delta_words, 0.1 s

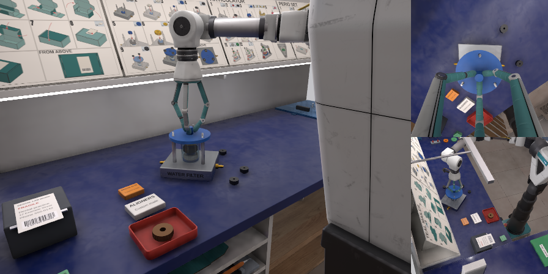R -52 269 802, 0 100 0, 78 0 -62, 16, tips 0 -15 199, 12 7 199, -12 7 199. Base. Camera 408, -1 35 94, 100 2 0

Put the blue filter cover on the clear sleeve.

R up 1 away 1 ccw 1 open 1t500499500i501500500m499501500
